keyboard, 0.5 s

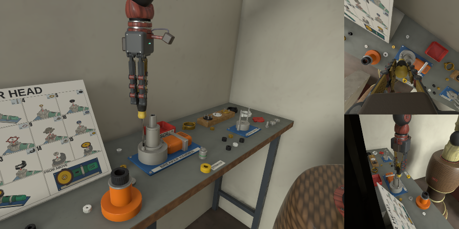R -86 179 612, 0 100 -1, 22 1 97, 31. Camera 411, 1 36 93, 100 -3 0

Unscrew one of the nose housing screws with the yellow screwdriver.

> d3 s3 q61 x9
